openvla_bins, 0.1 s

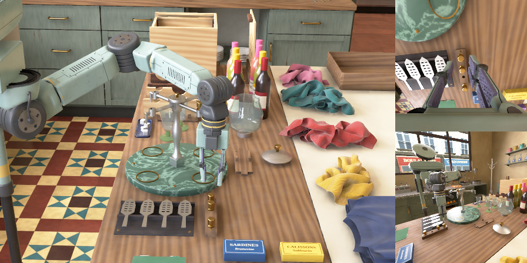R 39 120 1557, -2 92 40, 99 7 -12, 33. Base. Camera 858, 2 -91 -42

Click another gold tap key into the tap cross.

128 133 130 129 121 126 70 128 128 128
